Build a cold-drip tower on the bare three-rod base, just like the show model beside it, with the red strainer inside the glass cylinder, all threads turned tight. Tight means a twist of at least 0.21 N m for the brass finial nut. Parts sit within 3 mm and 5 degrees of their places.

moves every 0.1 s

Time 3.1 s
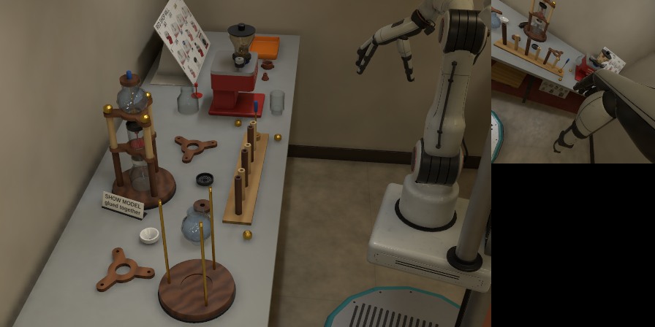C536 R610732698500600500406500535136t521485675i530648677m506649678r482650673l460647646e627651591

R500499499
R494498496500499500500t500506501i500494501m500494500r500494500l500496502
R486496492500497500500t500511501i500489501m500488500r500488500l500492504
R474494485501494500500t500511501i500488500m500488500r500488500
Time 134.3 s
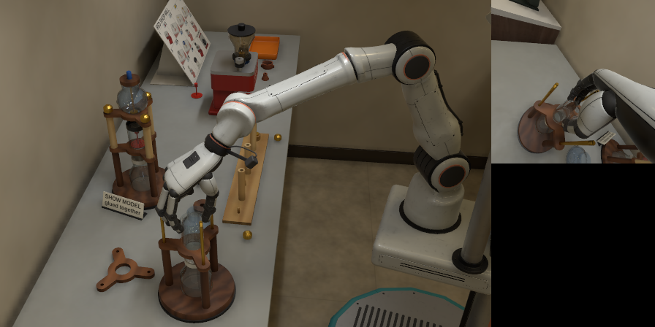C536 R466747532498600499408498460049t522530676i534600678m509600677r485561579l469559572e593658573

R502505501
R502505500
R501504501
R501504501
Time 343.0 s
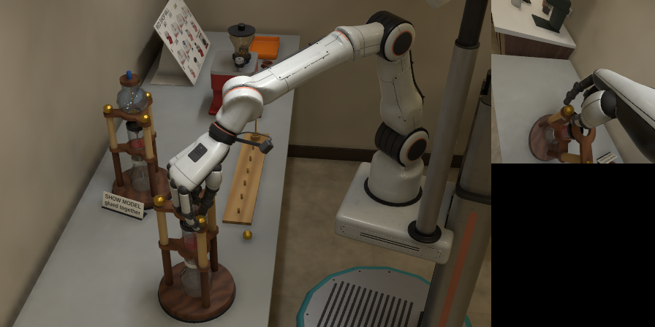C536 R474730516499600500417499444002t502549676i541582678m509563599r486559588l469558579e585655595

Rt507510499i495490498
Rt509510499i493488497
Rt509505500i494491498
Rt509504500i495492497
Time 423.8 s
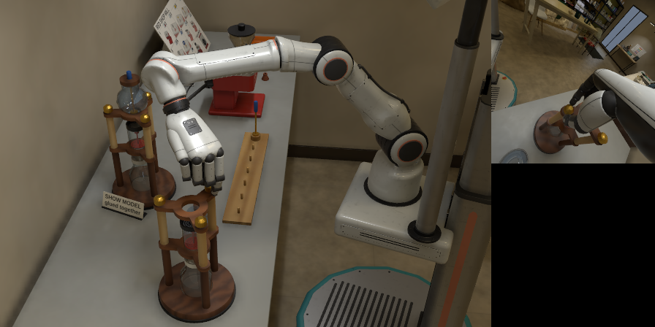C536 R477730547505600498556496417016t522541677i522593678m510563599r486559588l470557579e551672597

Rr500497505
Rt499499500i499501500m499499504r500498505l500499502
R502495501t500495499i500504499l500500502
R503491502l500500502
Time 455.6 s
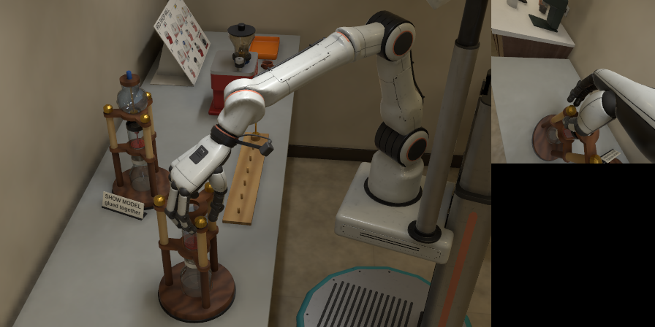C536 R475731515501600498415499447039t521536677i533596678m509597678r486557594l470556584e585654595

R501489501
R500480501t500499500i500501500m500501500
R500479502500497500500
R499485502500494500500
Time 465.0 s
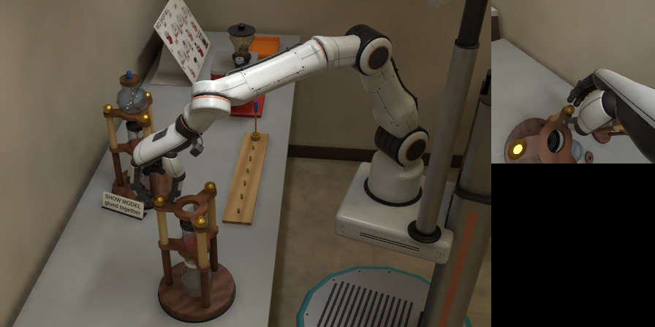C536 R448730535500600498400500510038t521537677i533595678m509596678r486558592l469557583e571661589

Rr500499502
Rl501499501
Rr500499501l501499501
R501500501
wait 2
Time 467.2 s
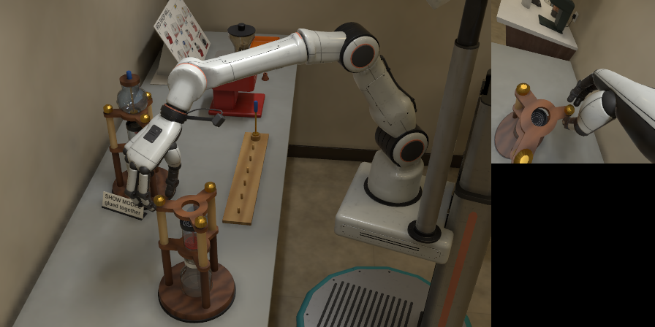C536 R448730534499600499433499425040t521536677i533597678m509597678r486557594l470556584e565662595

R502499500499481499500
R501499501500481500500
R501499501500481500500
R501499501500481499500
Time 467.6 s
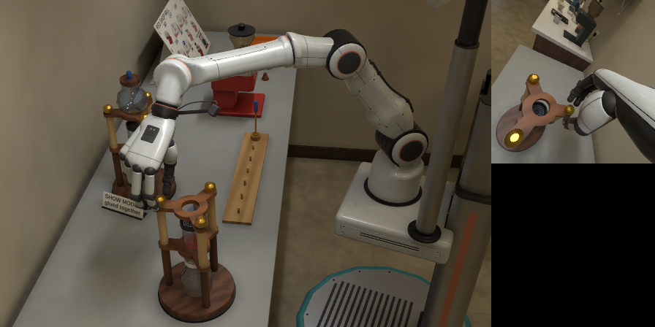C536 R448730535499600500458499409040t521536677i533597678m509597678r486557594l470556584e558667595

R501500501499481499500
R502499500499482499500
R502499500500483499500
R501499501500486500500
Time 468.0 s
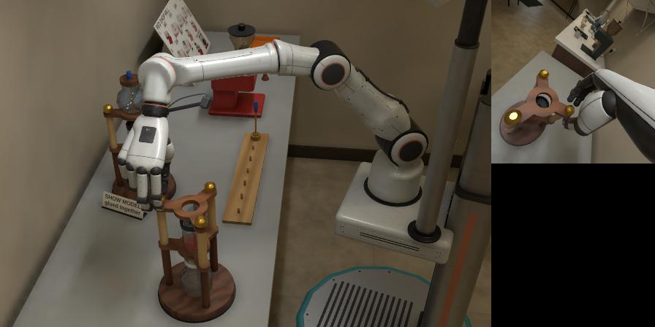C536 R448730534499600499483499401040t521536677i533597678m509597678r486557594l470556584e549674594

R501500501500491499500
R502500501500496499500
hold
R502499501
hold
Rt500504500i500497500m500497500
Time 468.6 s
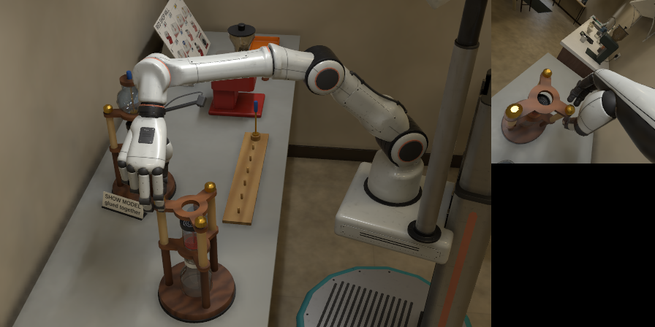C536 R448730535500600499489499401040t521536677i533597678m509597678r486557594l470556584e546677594

Rt500506500i500495500m500495500
Rt500506500i500495500m500495500
Rt500505500i500495500m500495500
Rt500505500i500495500m500495500
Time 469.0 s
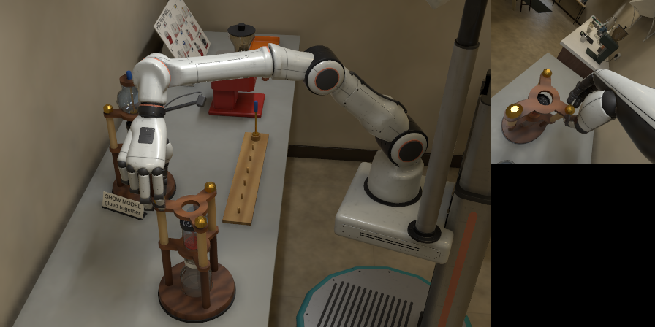C536 R448730535500600499489499401027t521543677i533591678m509591678r486557594l470556584e546677594

Rt500505500i500495500m500495500
Rt500502500i500495500m500495500
Rt500500499i500499500m500495500
Rt500507498i500497499m500498499
Rt502520494i499491497m500493496r500501497l500500498
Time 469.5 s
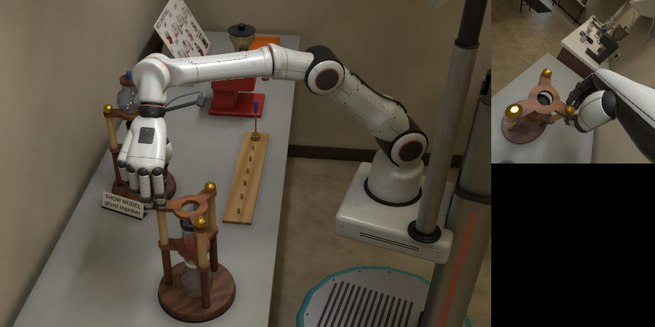C536 R448730534500600499489499401020t521545677i534587678m509585678r486557594l470556584e546677594

Rt502526492i498488496m500491495r500500496l501500496
Rr500500496
Rt502523493m499491496r500500496l501501496
Rr500500496l501501496
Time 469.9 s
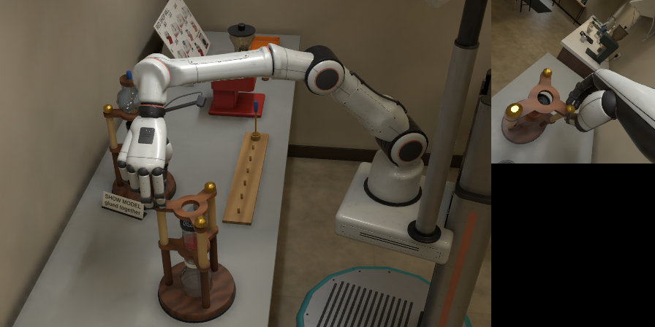C536 R448731535500600499489499401017t521547676i534587678m509585677r486557589l470556580e546677594

Rr500501496
Rr500501496l500501497
hold
Rt503523492i498488496r500501496l500501497
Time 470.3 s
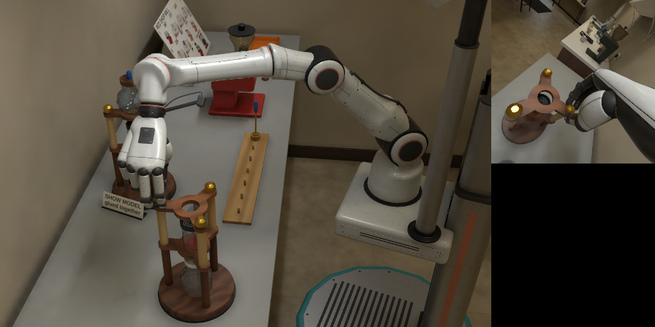C536 R448731535500600499489499401017t521547677i534587678m508585677r486558584l470558575e546677594

R501498500500502500500t503525492i498487496m500490496l500501497
R501498500500506500500t504528490i497486495m500488495r499501497
R502498500500511500500t504531489i497484495m500487494r499502498l500501499
R502498500500515501500t504532488m499487494
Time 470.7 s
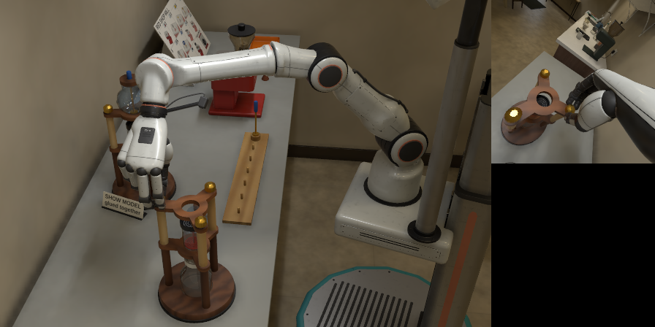C536 R448731535501600499480500402017t521547676i534586678m509584677r486559580l469559573e549674595

R502498500500517501500i497484494r500502499
R502498500500517501500
R501498500500517500500
R501497500500517500500
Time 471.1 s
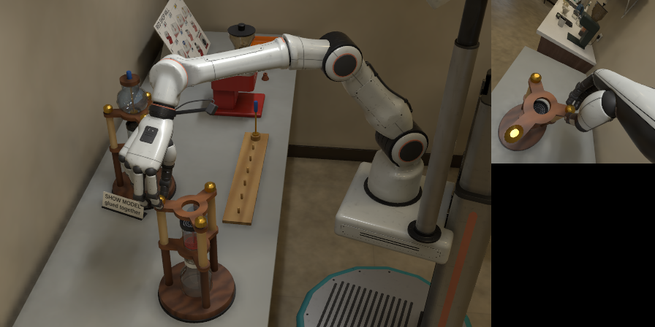C536 R448731535501600499456500410017t521547676i533586678m508584677r486561580l469559572e557668595

R501497500500516501500
R501497501500516501500
R501497501501517501500
R501497500501517501500
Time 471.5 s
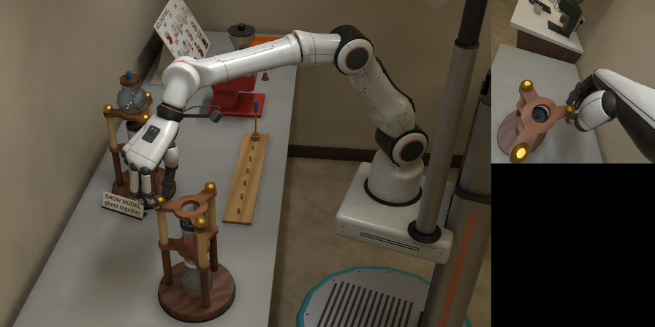C536 R448731535501600498437500422016t521547676i533586678m508584677r486561580l469559572e563664595

R501497500500516501500
R501497501500516500500
R501497501500517500500
R501497501501517500500
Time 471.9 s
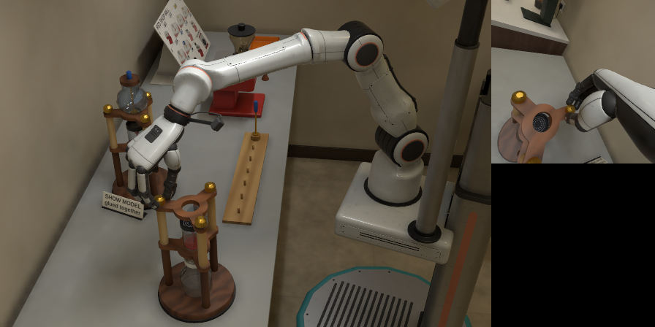C536 R448731534502600498418500443017t520547676i533586678m508584677r486561580l469559572e568661595

R501497501501517501500
R501497501501516501500
R501497501500516500500
R501497501500517500500
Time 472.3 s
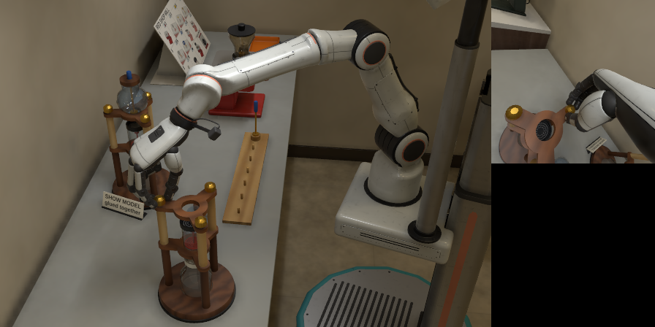C536 R448731534501600497406500465017t520547676i533586678m508584677r486561580l469559572e571660594

R501497501501517501500
R501497500501517501500
R501497501501517500500
R501497501500516500500t507532488
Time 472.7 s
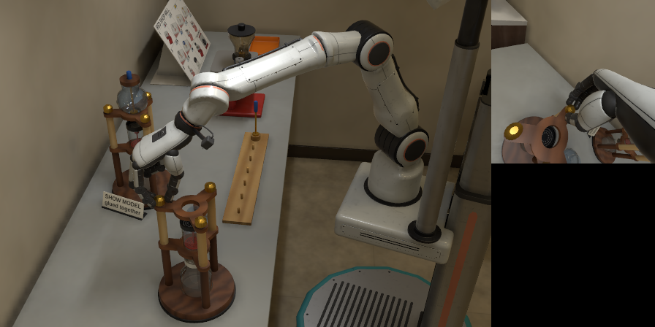C536 R448731534500600497401500490017t520547676i533586678m508585677r486561580l469559572e572660592

R501497501500516500500
R501497501501516500500
R501497501501510500500
hold
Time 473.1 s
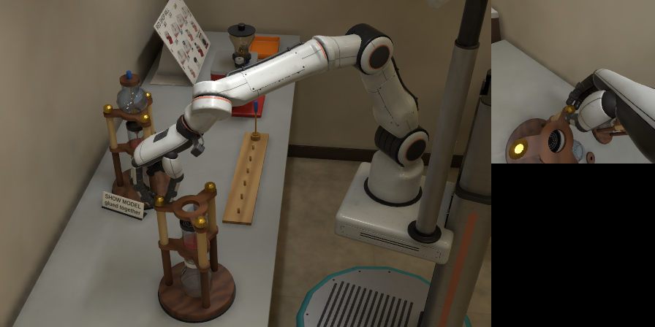C536 R448731534500600497400500510017t519547676i533586678m508585677r486561580l469559572e572660589

hold
Rt506525492i498488496m500490496
Rt502508498i499496499m500496499
Rt500499500i500501500m500501500
Rt500499500i500501500
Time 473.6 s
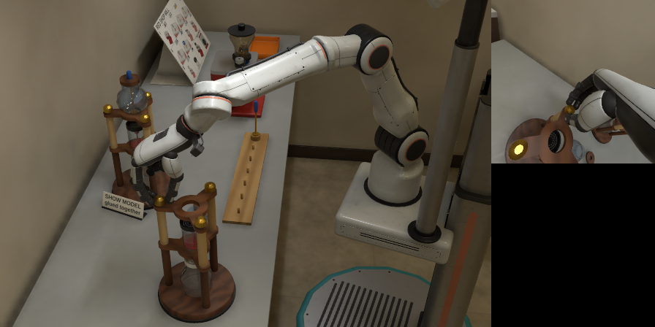C536 R448731534500600497401500510019t519546677i533587678m509586678r486561580l469559572e572660589

R501498501t500499500i500502500m500502500
Rt500499500i500502500m500502500
Rt500495500i500506500m500506500r500499502l500499502
Rt501491499i500508500m500508500r500496505l500499504
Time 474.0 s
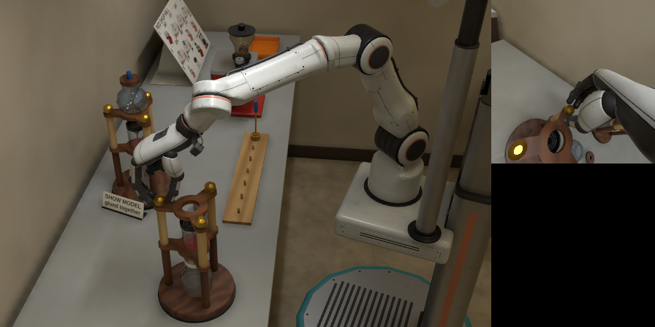C536 R448730535500600497401500510029t519541677i534592678m509591678r486560581l469559574e571661589

Rt502493499i500505500m500507500r500498508l500498504
Rt502497500i500502500r500499505l501498508
Rr500500503
Rr500500503l500501504
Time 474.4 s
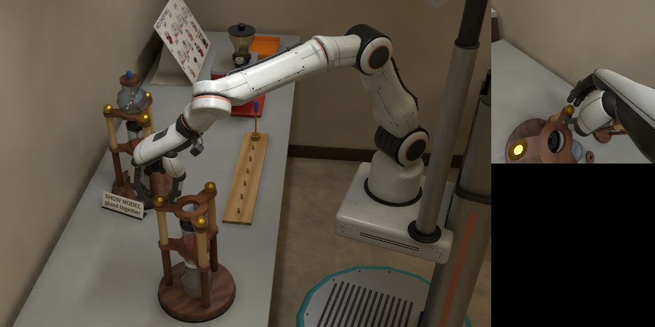C536 R448730535500600497401500510039t521536677i534595678m509596678r486558588l469556582e571661589

Rt500501500r500500503l501500502
Rr500500503
Rr500500503l501499501
Rt500499500i500502500m500501500r500500503l500499501
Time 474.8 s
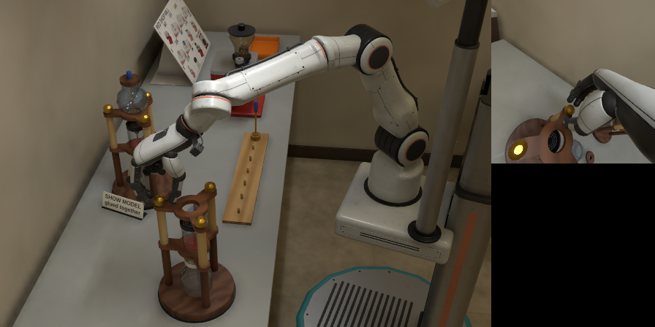C536 R448730535500600497401500510038t521537677i534596678m509596678r486558592l470556584e571661589

R501499501500497500500
R501499501500493500500i500501500
R501499501500487500500
R501499501500483500500
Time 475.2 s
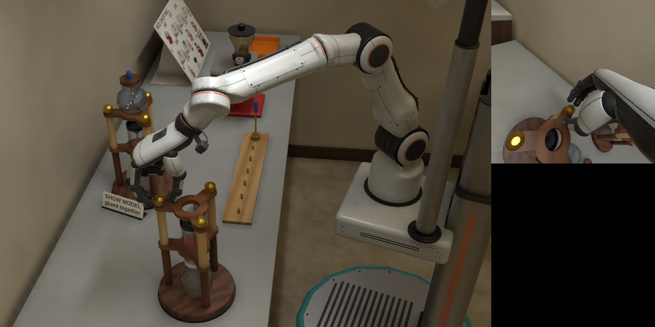C536 R448731534501600498400500496040t521536677i534597678m509597678r486557593l469555584e572660590

R501498501499482501500
R501498501499481501500
R501499502499481500500
R501499501499481500500
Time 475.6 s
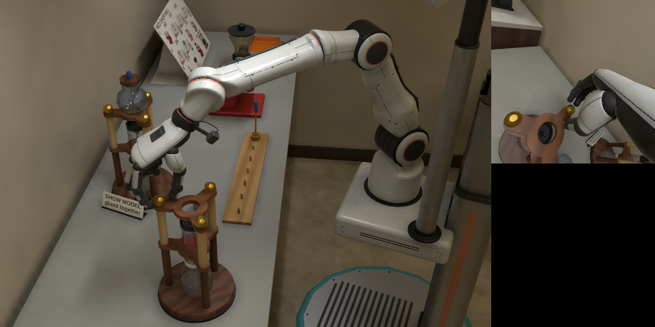C536 R448730535501600498405500468040t521536677i534597678m509597678r486558593l469555584e572660593

R501499501499481500500
R501499501499481500500
R500499501499481500500
R501499501499481501500
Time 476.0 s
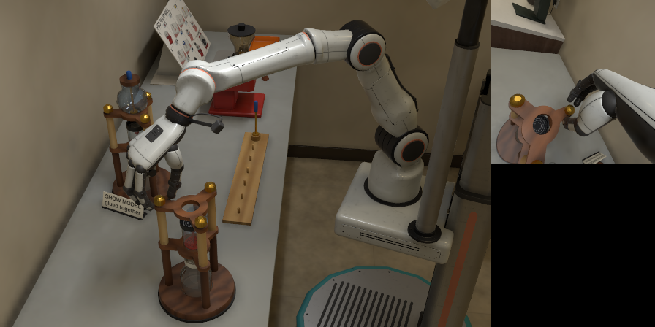C536 R448730534500600499419500442040t521536677i534597678m509597678r486558593l469555584e569661595

R501499501499481500500
R501499501499481500500
R501499501499481500500
R501499501500481500500
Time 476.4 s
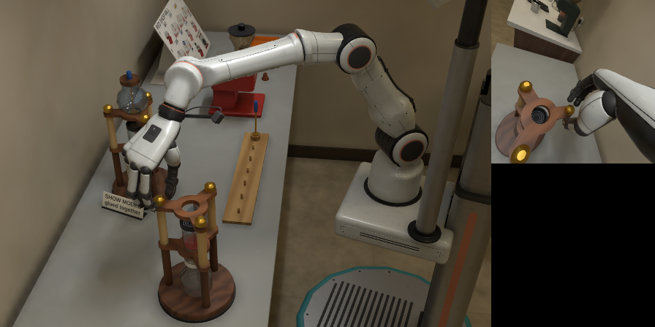C536 R448730535500600499439499421040t521536677i534597678m509597678r486558593l469555584e564663596

R501499501500481499500
R501499500499481499500
R501499501499481500500
R501499501500481500500
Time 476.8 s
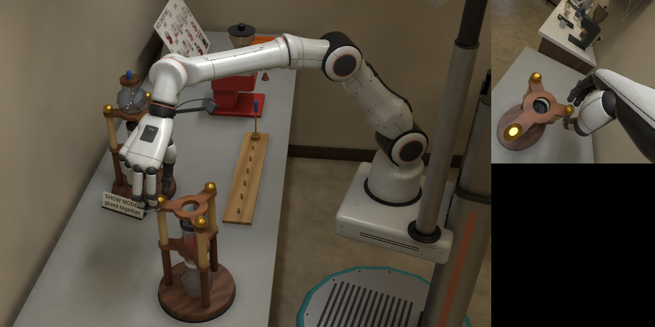C536 R448730535499600499464499407040t521536677i534597678m509597678r486558593l469555584e556668595

R502499501500482499500
R502500500500483499500
R501500501500487499500
R501501501500491499500
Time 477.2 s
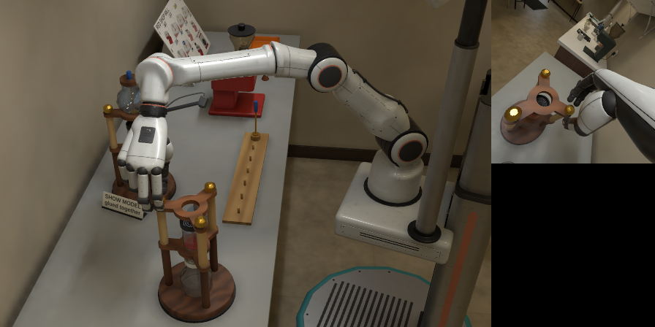C536 R448730534499600499486499401040t521536677i534597678m509597678r486558593l469555584e548675594

R502500501500495499500
hold
hold
hold
Rt500503500i500498500m500497500
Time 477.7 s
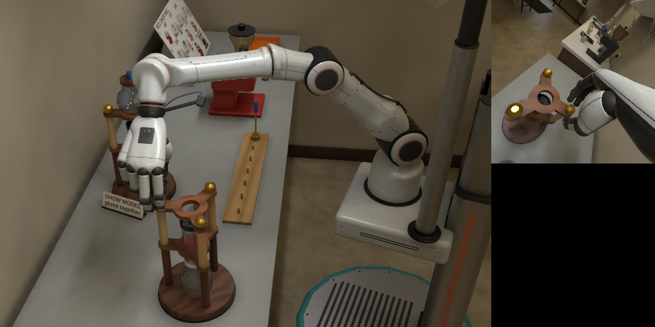C536 R448731535500600499489499401040t521536677i534597678m509597678r486558593l469555584e546677594

Rt500506500i500495500m500495500
Rm500495500
Rt500505500i500495500m500495500
Rt500504500i500495500m500495500
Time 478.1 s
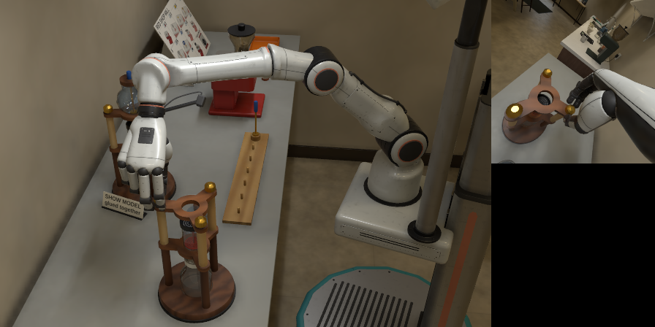C536 R448731535500600499489500401027t521543677i534591678m509590678r486558593l469555584e546678594

Rt500504500i500495500m500495500
Rt500504500i500495500m500495500
Rt500499500i500495500m500495500
Rt500506498i500497499m500498499l501500500
Rt502519494i499493497m500493496r500500497l501501497
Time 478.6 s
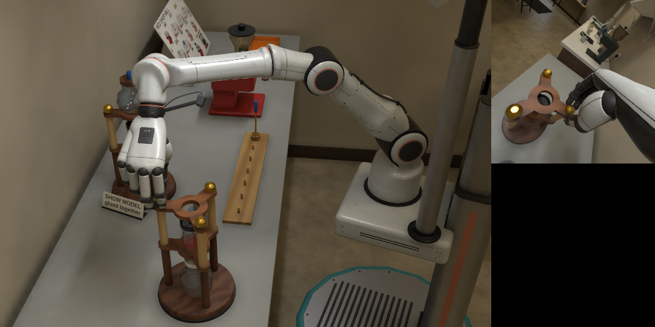C536 R448730534500600499489499401021t521544677i534586678m509585678r486558593l469555584e546678594

Rt503530490i498488495m500488494r500500496l501501496
Rt503532489i497486495m499486494r500500496
Ri497485495m499486494r500500496l501501496
Rr500500496
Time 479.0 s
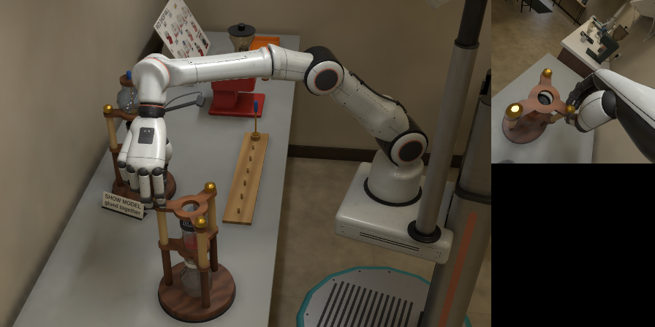C536 R448731535500600499489499401017t521547676i534586678m508585677r486558588l470557580e546678594

Rt504530489r500501496l501501497
Rr500501496l500501497
hold
Rr499501496l500501497
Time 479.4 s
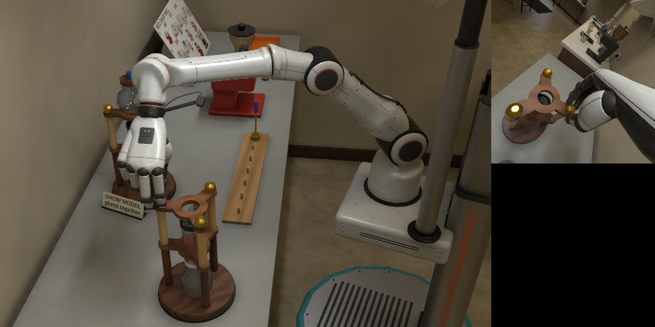C536 R448731535500600499489499401017t521547676i534586678m509585677r486558584l470558576e546678594

hold
Rr499501497l500501498
hold
Rr500502499
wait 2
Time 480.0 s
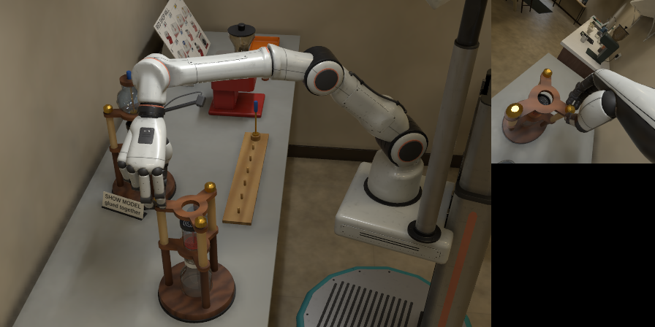C536 R448731535500600499489499401017t521547676i534586678m509585677r486560580l469559573e546678594

R501498500500502500500
R501498500500504500500
R502498500500508501500
R502498500500513501500
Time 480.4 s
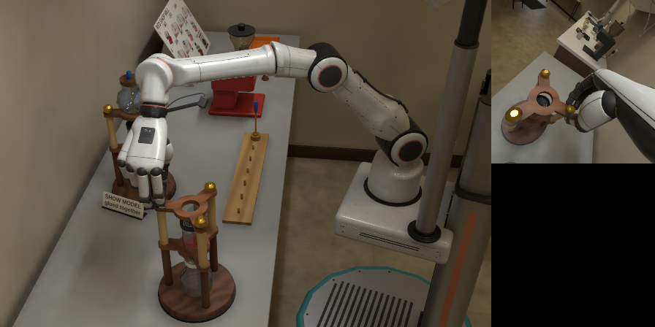C536 R448731535500600500480500402017t520547676i534585678m509585678r486561580l469559573e548675594

R501498500500516500500
R501498500500517500500t507531488m499485493
R501498501500517501500
R501497501500517501500
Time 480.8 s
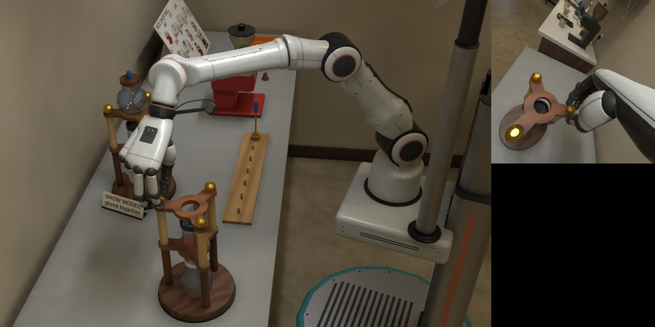C536 R448731535501600499457500410017t519547676i534585677m508586678r486561580l469559573e555669595

R501497501500518501500
R501497500500518501500
R501497500500517501500
R501497501501516501500t510530489
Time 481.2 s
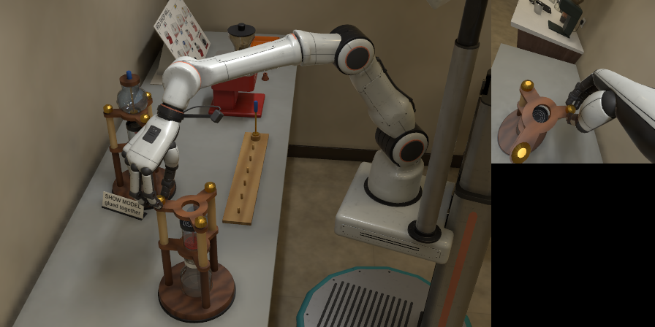C536 R448731534501600499435500424015t517548676i534584677m508585677r486561580l469559573e563664595

R501497501501517501500
R501497501500517500500
R501497501500517500500
R501497501501517501500t512530489
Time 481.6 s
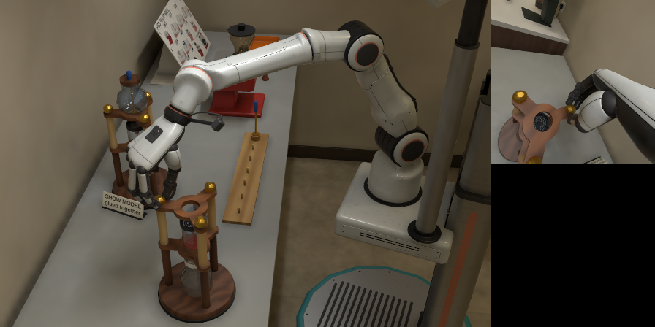C536 R448731534502600498418500442015t517548676i534584677m508585677r486561580l469559573e568661595

R501497501501517501500
R501497501500517500500
R501497501500518500500
R501497501500518500500t513529489i496486495
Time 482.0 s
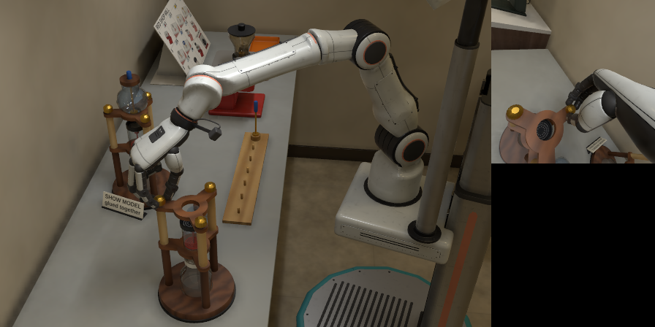C536 R449731534501600498406500465015t517549675i534584677m508585677r486561580l469559573e571660594

R501496501501517500500
R501497501501517500500t515530489m500484493
R501497501500515500500
R501497501500511500500
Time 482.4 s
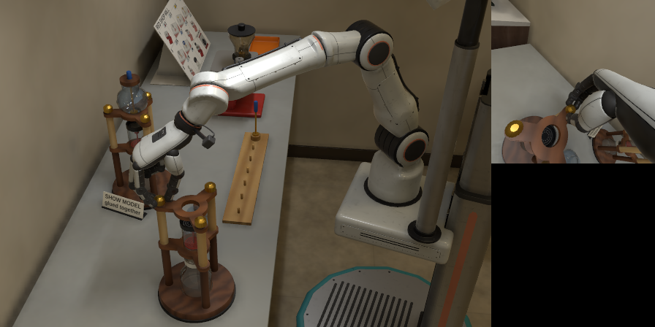C536 R448731534501600497401500486015t517548676i534584677m509585677r486561580l469559573e572659592

R501497501500508500500
R501499501500499500500
R501499501500497500500t516531489
hold
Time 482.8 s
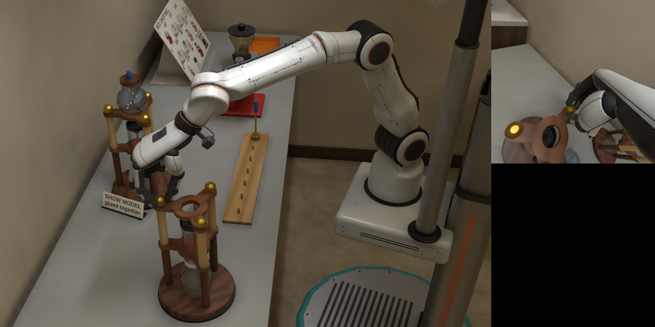C536 R448731534500600497401500486016t519548676i534584677m509585678r486561580l469559573e573659592

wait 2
Rt513526491i497488496m499487494
Rt505511497i499495498m500494498
Rt498500500i500501500m501500500
Rt497499500m500501500
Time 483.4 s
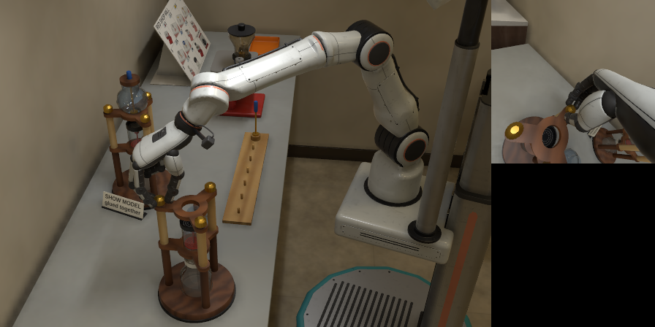C536 R448731534501600497401500486017t522547676i534584677m508586678r486561580l469559573e572659592

Rt498499500i500502500m500502500
Rt499499500i500502500m500502500
Rt499496500i500504500m500504500r500500501l500500501
Rt500490500i500510500m500509500r500498506l500500504
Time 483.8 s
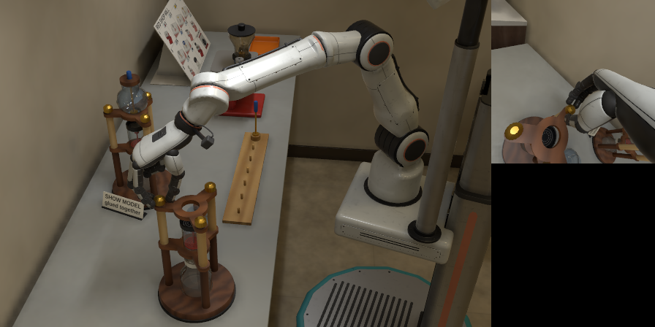C536 R448731534501600497401500487026t520543677i534589678m509590678r486560581l469559573e572659592

Rt501490499i499509500m500507500r500498505l501497507
Rt502492499i499505500r500496506l500498504
Rt501497500r500499507l501497505
Rt500501501r500500506l501498504
